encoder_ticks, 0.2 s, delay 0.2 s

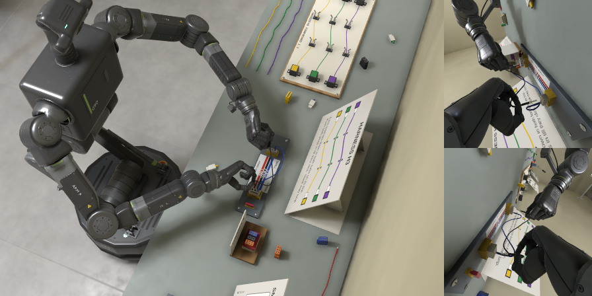R joints 45 24 -59 86 23 -19 -45, 620 -10 90, 92 4 -38, 0 100 10, 0, tips 17 39 107, 19 51 108, 7 45 65, -10 42 58, -22 41 52. L joints 44 41 -54 90 65 -19 -82, 622 148 93, 90 -1 -44, 0 100 -4, 0, tips 18 -39 106, 20 -49 107, 7 -45 63, -10 -43 56, -22 -42 51. Torso joints 304. Base. Camera 862 -722 1724, -21 43 -88, 92 39 -4
2560,2326,1376,3030,2305,1832,1534,0,17,39,107,19,51,108,7,45,65,-10,42,58,-22,41,52,2547,2512,1438,3067,2785,1826,1119,0,18,-39,106,20,-49,107,7,-45,63,-10,-43,56,-22,-42,51,304,0,0,2048

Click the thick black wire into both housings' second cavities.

2580,2333,1359,3025,2349,1829,1546,0,18,48,101,21,42,102,7,45,63,-10,43,56,-22,41,52,2553,2511,1432,3059,2802,1829,1110,0,20,-56,94,24,-33,95,7,-45,63,-10,-44,55,-21,-42,51,304,0,0,2048
